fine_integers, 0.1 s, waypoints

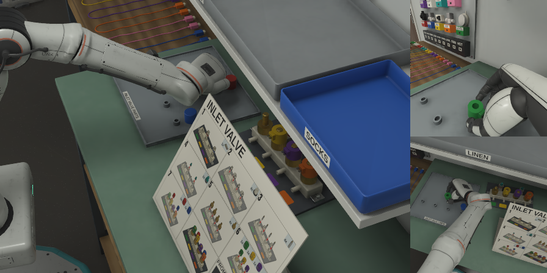R 641 254 32, -21 51 -83, 82 56 14, 25, tips 22 34 177, 21 100 179, 9 62 105, -14 57 93, -31 56 85. Base. Camera 407 -1131 1130, 14 72 -68, 98 -22 -3
64144,25414,3213,-11940,-23675,-5304,2521,2155,3416,17664,2133,9977,17850,905,6156,10530,-1419,5731,9345,-3062,5566,8469,0,0,0

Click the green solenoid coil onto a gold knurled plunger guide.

64131,25419,3198,-11939,-23676,-5311,1704,2155,3925,17664,2133,9289,17848,919,6164,10521,-1425,5800,9344,-3031,5570,8482,10,-46,0
